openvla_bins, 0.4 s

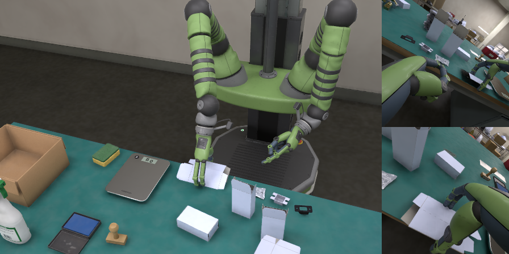R 57 165 1466, 10 74 66, -37 65 -67, 89, tips 15 -7 147, 23 96 143, 6 98 143. L 279 86 1514, -86 37 37, 4 -66 75, 0, tips 35 -91 108, 30 -119 143, 5 -30 68. Camera 1040, -6 -79 -61

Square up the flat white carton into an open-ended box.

128 125 126 123 126 130 179 128 127 128 128 128 128 128 128 128 128 128 128 128 128 128 0 128 128 128 128 128 128 128 128 128
